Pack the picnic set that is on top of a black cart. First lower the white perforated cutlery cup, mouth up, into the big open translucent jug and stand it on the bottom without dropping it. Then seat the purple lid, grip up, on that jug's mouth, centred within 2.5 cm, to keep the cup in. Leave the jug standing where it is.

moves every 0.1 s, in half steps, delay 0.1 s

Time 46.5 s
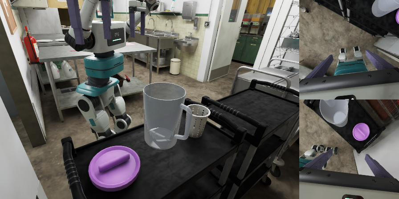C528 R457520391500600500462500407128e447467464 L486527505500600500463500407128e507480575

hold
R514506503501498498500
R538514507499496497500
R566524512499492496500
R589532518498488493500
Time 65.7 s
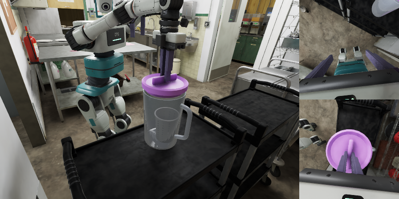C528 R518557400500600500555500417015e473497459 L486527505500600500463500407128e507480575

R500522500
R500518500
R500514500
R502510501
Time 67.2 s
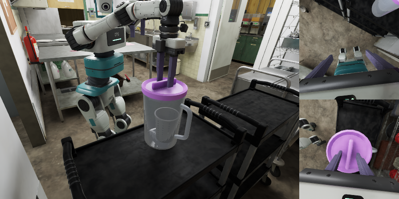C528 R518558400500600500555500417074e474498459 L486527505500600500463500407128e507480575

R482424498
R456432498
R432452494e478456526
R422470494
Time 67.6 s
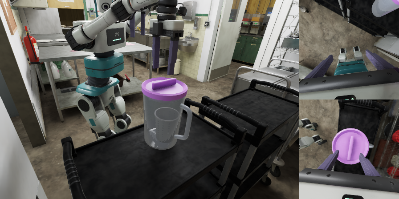C528 R514545399500600500555500417080e471493459 L486527505500600500463500407128e507480575

R424480493
R443488493
R465492496
R484498499
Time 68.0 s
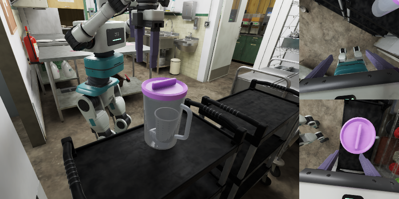C528 R497540398501600500555500417080e467485465 L486527505500600500463500407128e507480575

hold
R500500500
R500500500
hold
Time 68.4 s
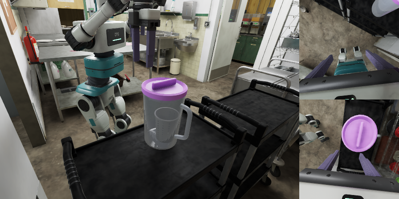C528 R496540397500600500555500417080e467485465 L486527505500600500463500407128e507480575

hold
hold
hold
hold
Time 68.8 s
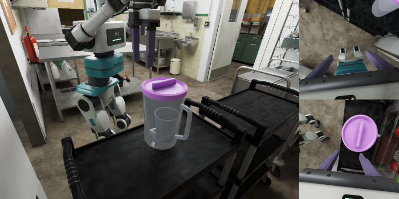C528 R496540397500600500555500417080e467485465 L486527505500600500463500407128e507480575

hold
hold
hold
hold
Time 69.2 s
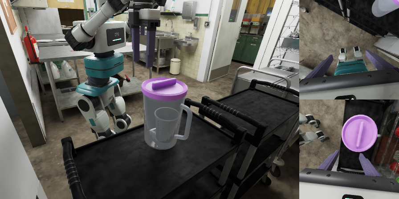C528 R496540397500600500555500417080e467485465 L486527505500600500463500407128e507480575

done
